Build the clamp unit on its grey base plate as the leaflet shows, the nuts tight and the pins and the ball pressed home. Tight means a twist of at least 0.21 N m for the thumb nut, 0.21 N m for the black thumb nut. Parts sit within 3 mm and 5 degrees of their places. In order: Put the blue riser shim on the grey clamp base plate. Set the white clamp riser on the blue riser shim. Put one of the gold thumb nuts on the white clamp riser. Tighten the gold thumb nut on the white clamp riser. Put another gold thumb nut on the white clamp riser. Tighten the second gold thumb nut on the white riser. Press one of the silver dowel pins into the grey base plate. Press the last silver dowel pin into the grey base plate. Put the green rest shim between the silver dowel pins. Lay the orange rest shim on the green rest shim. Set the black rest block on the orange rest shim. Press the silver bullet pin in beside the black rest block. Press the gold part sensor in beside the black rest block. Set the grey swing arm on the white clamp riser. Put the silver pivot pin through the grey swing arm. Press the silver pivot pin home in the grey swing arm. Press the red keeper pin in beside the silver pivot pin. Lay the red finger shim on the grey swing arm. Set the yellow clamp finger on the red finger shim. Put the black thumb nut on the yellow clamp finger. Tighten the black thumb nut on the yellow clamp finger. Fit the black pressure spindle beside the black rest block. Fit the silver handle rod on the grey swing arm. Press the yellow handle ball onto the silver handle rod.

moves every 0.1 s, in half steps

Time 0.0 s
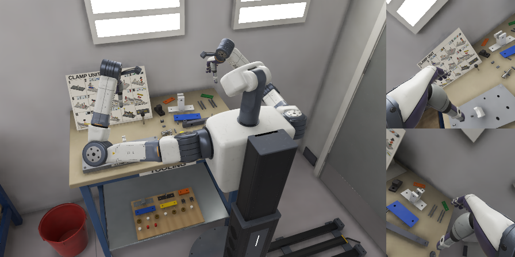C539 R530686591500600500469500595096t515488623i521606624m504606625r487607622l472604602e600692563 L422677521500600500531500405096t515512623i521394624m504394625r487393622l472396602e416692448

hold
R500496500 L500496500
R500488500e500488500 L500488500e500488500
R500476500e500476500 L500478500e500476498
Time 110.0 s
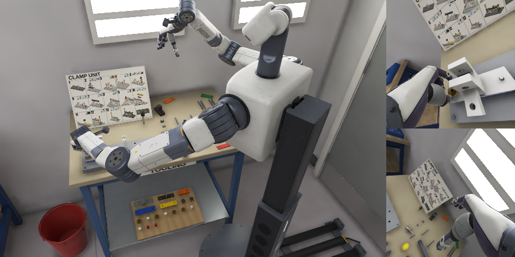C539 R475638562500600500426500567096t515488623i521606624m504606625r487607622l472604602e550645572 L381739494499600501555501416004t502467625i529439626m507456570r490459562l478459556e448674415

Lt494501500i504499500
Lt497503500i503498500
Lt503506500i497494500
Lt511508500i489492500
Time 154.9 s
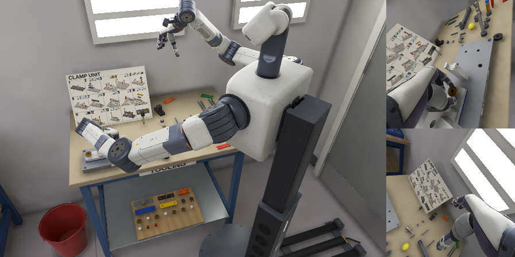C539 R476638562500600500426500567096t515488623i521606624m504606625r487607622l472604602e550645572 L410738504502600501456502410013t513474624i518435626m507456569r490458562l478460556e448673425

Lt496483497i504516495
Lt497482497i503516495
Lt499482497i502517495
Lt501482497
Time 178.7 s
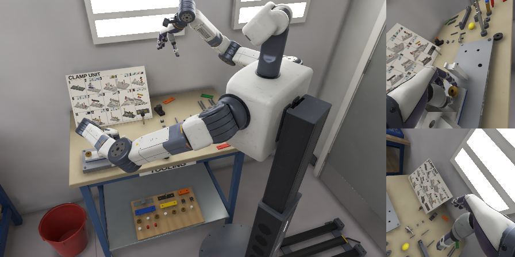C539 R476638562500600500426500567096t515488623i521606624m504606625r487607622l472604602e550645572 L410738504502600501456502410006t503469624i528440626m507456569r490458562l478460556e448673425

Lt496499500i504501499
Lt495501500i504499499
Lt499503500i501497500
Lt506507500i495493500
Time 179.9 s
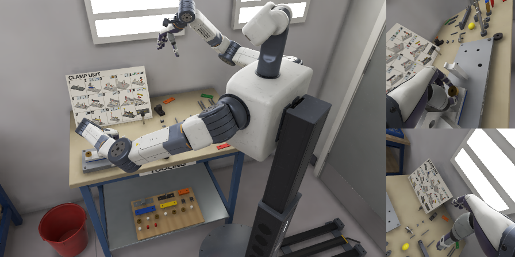C539 R475638562500600500426500567096t515488623i521606624m504606625r487607622l472604602e550645572 L410738504502600501456502410013t515474624i515435626m507456569r490458562l478460556e448673426

Lt497486497i504514496
Lt496485496i505515495
Lt496484496i505515495
Lt497483497i504516495
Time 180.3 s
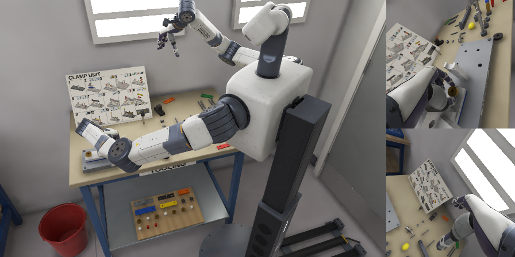C539 R475638562500600500426500567096t515488623i521606624m504606625r487607622l472604602e550645572 L410739504502600501456502410012t509473624i522437626m507456569r490458562l478460556e448673426

Lt498482498i502516496
Lt500482498i500517496
Lt502483498
Lt496498499i503502499
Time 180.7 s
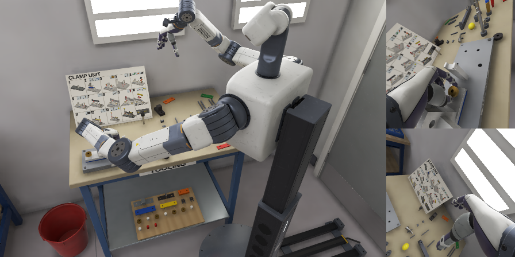C539 R476638562500600500426500567096t515488623i521606624m504606625r487607622l472604602e550645572 L410738504501600501456502410005t502468625i529440626m507456569r490458562l478460556e448673426

Lt495501499i504499499
Lt496502500
Lt502506500i498495500
Lt510508500i490492500
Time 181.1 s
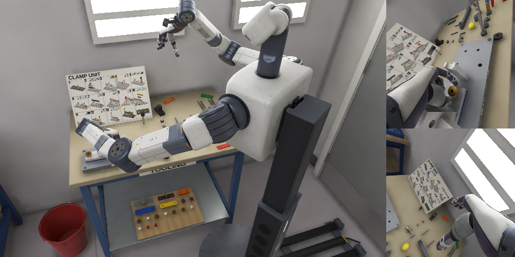C539 R475638562500600500426500567096t515488623i521606624m504606625r487607622l472604602e550645572 L410739504502600501456502410008t498470624i532438625m507456569r490458562l478460556e448673426

Lt517508500i485492500
Lt515504500i486497500
Lt509498499i493503499
Lt504490498i499511498
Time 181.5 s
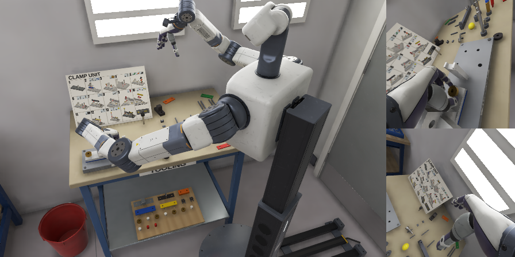C539 R475638562500600500426500567096t515488623i521606624m504606625r487607622l472604602e550645572 L410739504502600501456502410016t516475624i515433625m507456569r490458562l478460556e448673426

Lt501485497i501515497
Lt498486497i502515497
Lt497486497
Lt497486497i504514496
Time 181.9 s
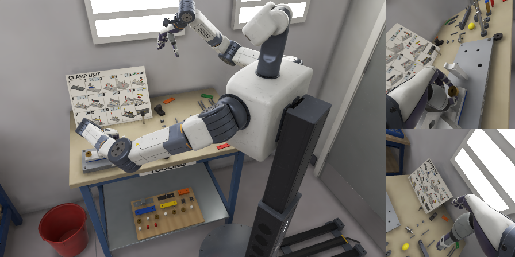C539 R476638562500600500426500567096t515488623i521606624m504606625r487607622l472604602e550645572 L410738504502600501456502410013t514474624i515435626m507456569r490458562l478460556e448673426

Lt496485497i504514496
Lt496484497i505515496
Lt496483497i504516496
Lt497482497i503516495
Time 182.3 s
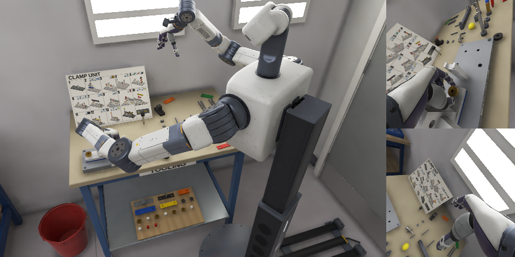C539 R476638562500600500426500567096t515488623i521606624m504606625r487607622l472604602e550645572 L410738504502600501456502410011t507472624i524437626m507456569r490458562l478460556e448673425

Lt500482497i501517495
Lt502482497
Lt496497500i503504500
Lt495500500i504501500
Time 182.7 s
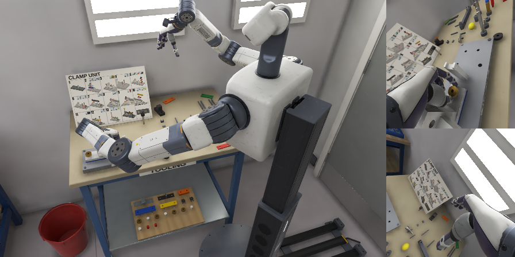C539 R475638562500600500426500567096t515488623i521606624m504606625r487607622l472604602e550645572 L410738504502600501456502410005t501467624i529440626m507456569r490458562l478460556e448673426

Lt496502500i504499500
L500502500t500504500i500496499
Lt508508500i493492500
Lt515509500i486492500
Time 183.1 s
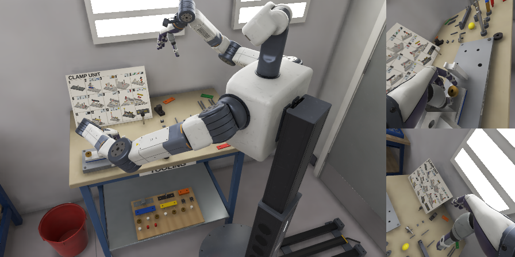C539 R475638562500600500426500567096t515488623i521606624m504606625r487607622l472604602e550645572 L410739504502600501456502410011t500472624i530437626m507456569r490458562l478460556e448673426

Lt516506500i484494500
Lt511500499i490500499
Lt505492499i497508499
Lt502486498i501514498
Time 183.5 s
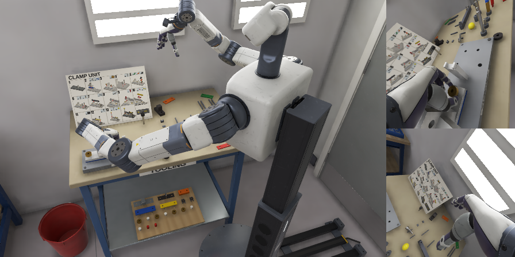C539 R475638562500600500426500567096t515488623i521606624m504606625r487607622l472604602e550645572 L410739504502600501456502410015t516475624i515434625m507456569r490458562l478460556e448673426

Lt501485497i502515497
Lt498486497i502514496
Lt497486497i503514496
Lt496485497i504514496
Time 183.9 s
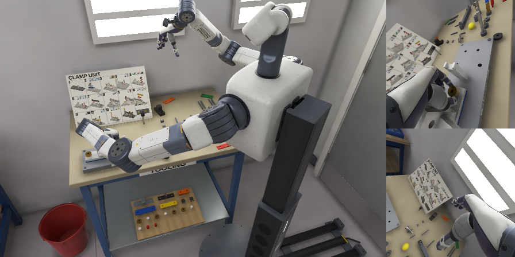C539 R476638562500600500426500567096t515488623i521606624m504606625r487607622l472604602e550645572 L410739504502600501456502410013t514474625i516435626m507456569r490458562l478460556e448673426

Lt496484496i505515495
Lt496483496i504516495
Lt497482497i503516496
Li502516496
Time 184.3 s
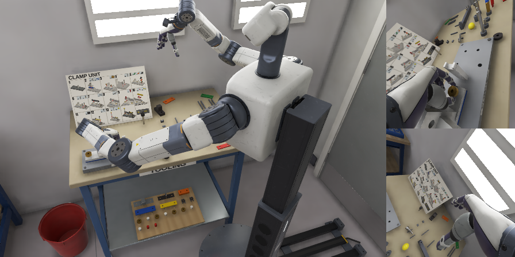C539 R475638562500600500426500567096t515488623i521606624m504606625r487607622l472604602e550645572 L410739504502600501456502410010t506471624i525438626m507456569r490458562l478460556e448673426

Lt501482498i500517496
Li498516495
Lt496498500i503501500
Lt495501500i504498500
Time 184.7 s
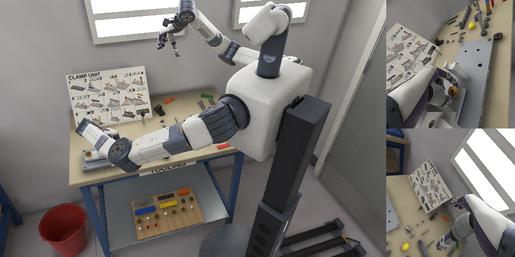C539 R475638562500600500426500567096t515488623i521606624m504606625r487607622l472604602e550645572 L410739504502600501456502410004t499468624i531441626m507456569r490458562l478460556e448673426

Lt497503500i502497500
Lt504507500i496494500
Lt512509500i488492500
Lt517508499i484493499
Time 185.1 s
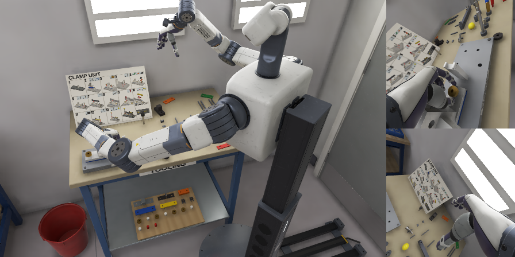C539 R475638562500600500426500567096t515488623i521606624m504606625r487607622l472604602e550645572 L410739504502600501456502410016t506475625i524433626m507456569r490458562l478460556e448673426

Lt514503499i488497499
Lt507496499i494505499
Lt503488498i500512498
Lt501484497i502515497
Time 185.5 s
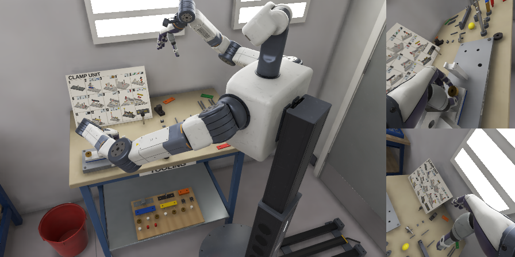C539 R475638562500600500426500567096t515488623i521606624m504606625r487607622l472604602e550645572 L410739504502600501456502410014t516474624i515435625m507456569r490458562l478460556e448673426

Lt498486497i502515497
Lt497486497i502514496
Lt497486497i503515496
Lt496485497i504515496
